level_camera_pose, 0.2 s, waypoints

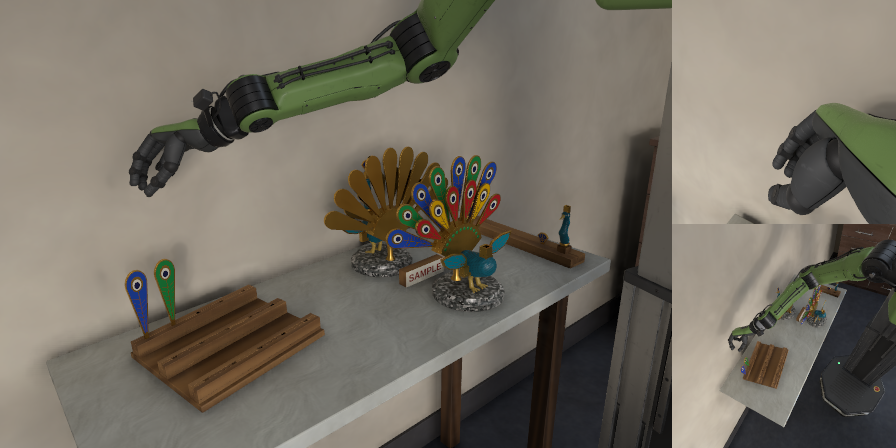R -322 238 822, -56 77 -30, -70 -24 68, 17, tips 15 31 124, 23 63 125, 6 63 125, -10 40 66. Base. Camera 1317, -2 37 93, 100 6 0
R419559456444577470430476568017t500500500i500500500m500500500r500500500 B500500500

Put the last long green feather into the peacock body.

R420559456444577470430476568017r500499500 B509500508
